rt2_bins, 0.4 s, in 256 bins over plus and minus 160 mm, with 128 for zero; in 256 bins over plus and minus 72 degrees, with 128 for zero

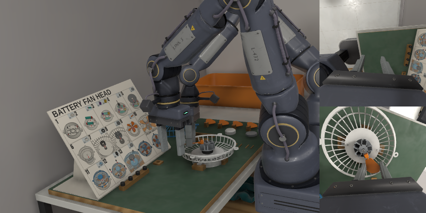R 438 3 95, -4 17 -98, -30 94 18, 39. L 342 260 184, 0 0 -100, 99 -15 0, 47. Base. Camera -223 1109 590, 55 -79 -27, -83 -54 -11

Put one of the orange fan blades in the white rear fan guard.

0 124 133 123 128 128 143 187 128 128 128 128 128 128 146 128 128 128
